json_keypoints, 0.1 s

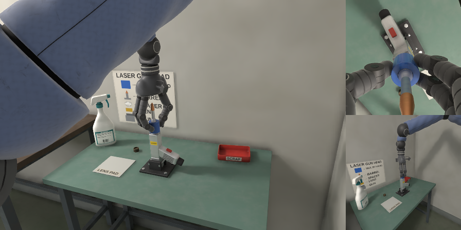R 647 -471 187, 0 1 -100, -48 88 1, 26, tips 0 -25 176, 15 23 178, -15 25 178. Base. Camera -152 -473 525, 93 -7 -36, -10 -99 -6
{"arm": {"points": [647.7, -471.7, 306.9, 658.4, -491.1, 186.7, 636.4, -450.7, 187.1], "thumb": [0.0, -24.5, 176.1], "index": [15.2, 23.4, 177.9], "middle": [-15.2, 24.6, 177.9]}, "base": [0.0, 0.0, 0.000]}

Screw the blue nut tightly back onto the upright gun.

{"arm": {"points": [647.1, -471.3, 308.2, 655.2, -486.6, 188.1, 638.4, -454.5, 188.3], "thumb": [0.0, -25.6, 176.1], "index": [15.2, 24.4, 177.9], "middle": [-15.2, 25.6, 177.9]}}
